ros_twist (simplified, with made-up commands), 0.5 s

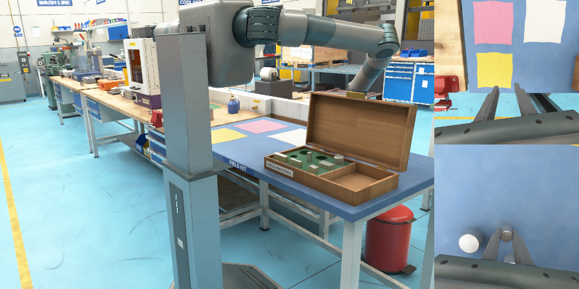R 624 -174 44, -5 0 -100, 0 -100 0, 28. L 360 440 368, 0 0 -100, 15 -99 0, 41. Base. Camera -699 -1171 566, 50 81 -30, 84 -53 -5

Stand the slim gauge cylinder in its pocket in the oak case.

right_twist: {linear: {x: 0.004, y: 0.007, z: 0.128}, angular: {x: 0.00, y: 0.00, z: 0.00}}
right_gripper: {position: 0.018}
left_twist: {linear: {x: 0.000, y: 0.000, z: 0.000}, angular: {x: 0.00, y: 0.00, z: 0.00}}
left_gripper: {position: 0.041}
cmd_vel: {linear: {x: 0.000, y: 0.000}, angular: {z: 0.000}}
